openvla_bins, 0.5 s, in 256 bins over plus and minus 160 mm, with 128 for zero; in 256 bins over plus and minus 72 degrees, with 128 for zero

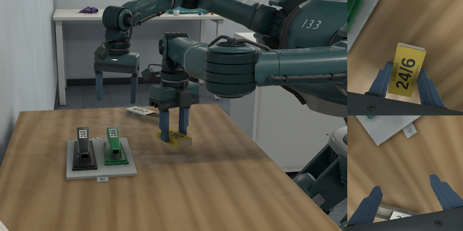R -152 -49 1341, -5 95 31, -99 -9 12, 80. L 1 44 1184, -2 96 29, 81 -16 56, 41. Base. Camera 445, 1 -96 -29

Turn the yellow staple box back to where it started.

186 133 197 128 173 147 246 157 159 92 130 63 108 85 128 128 128
